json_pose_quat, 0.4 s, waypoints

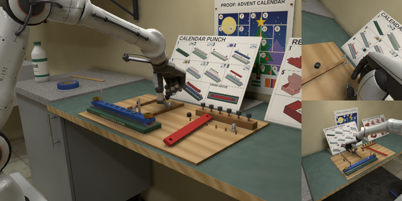R 740 65 889, 6 2 -100, 92 39 7, 12, tips 24 43 154, 25 91 157, 9 62 105, -14 57 94, -31 56 85. Base. Camera -57 -750 1229, 63 72 -28, 74 -67 -5
{"arm": {"position": [0.740, 0.065, 0.889], "rotation": [0.019, 0.553, 0.833, 0.027], "gripper": 0.012, "thumb": [0.024, 0.043, 0.154], "index": [0.025, 0.091, 0.157], "middle": [0.009, 0.062, 0.105], "ring": [-0.014, 0.057, 0.094], "little": [-0.031, 0.056, 0.085]}, "base": [0.000, 0.000, 0.000]}

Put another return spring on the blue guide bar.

{"arm": {"position": [0.740, 0.064, 0.873], "rotation": [0.020, 0.553, 0.832, 0.027], "thumb": [0.024, 0.042, 0.154], "little": [-0.029, 0.056, 0.084]}}
